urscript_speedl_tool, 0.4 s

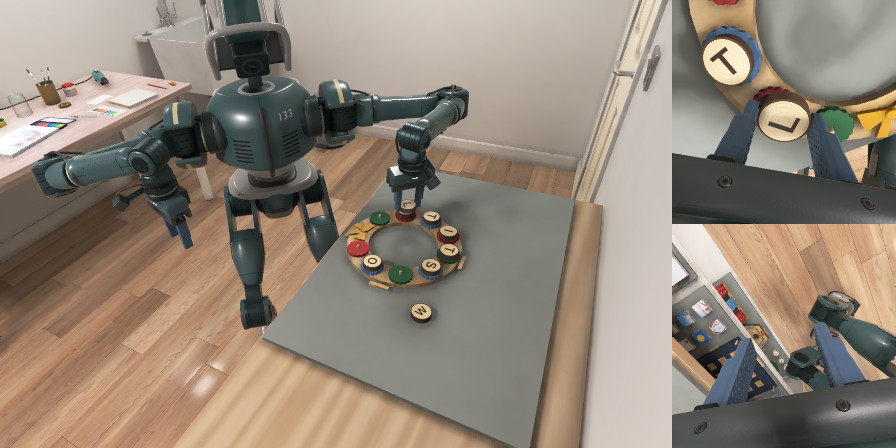R -398 604 755, 0 100 0, -71 0 70, 54. L 145 673 929, -2 99 12, -97 1 -26, 45. Base. Camera 760, -4 62 79, 100 7 0

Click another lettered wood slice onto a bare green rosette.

speedl(in_tool([0.000, 0.000, 0.000, 0.00, 0.00, 0.00]), a=5) # right
rq_move(130) # right
speedl(in_tool([-0.063, 0.147, 0.007, 0.16, 0.01, 1.25]), a=5) # left
rq_move(170) # left
set_base([0.000, 0.000, 0.000])
